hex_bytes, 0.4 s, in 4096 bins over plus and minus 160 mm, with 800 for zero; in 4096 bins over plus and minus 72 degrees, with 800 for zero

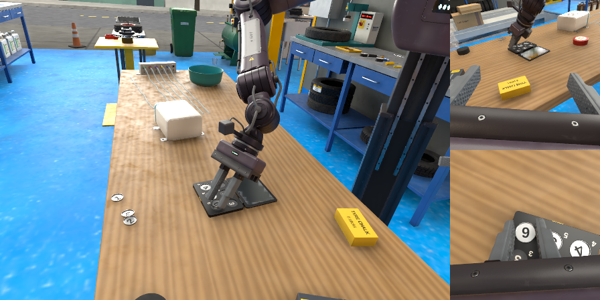R 12 398 485, -43 80 -43, -71 0 71, 25. L 479 268 450, -97 13 21, 23 21 95, 110. Camera 1228, 4 49 87, 100 -7 0

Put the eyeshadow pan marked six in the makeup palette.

7DB7F7831800800800C9A800800800800800800000
